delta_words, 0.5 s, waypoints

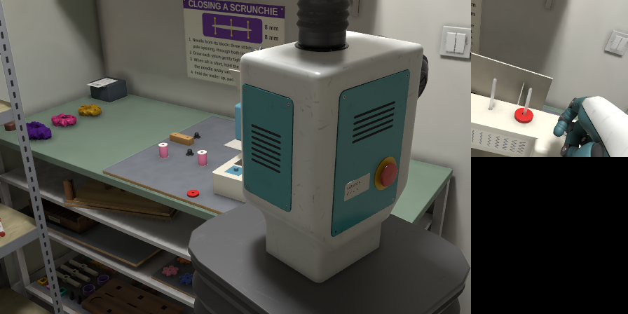R 141 465 1276, -13 89 43, 69 -24 69, 30, tips 16 16 107, 16 78 108, 6 43 74, -10 40 66, -21 39 59. Base. Camera 1570, -1 42 91, 100 2 0

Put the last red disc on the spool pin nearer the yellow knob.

R away 1 tipaway 0 open 1t500500500i500500500m500500500r500500500l500500500 B605591421
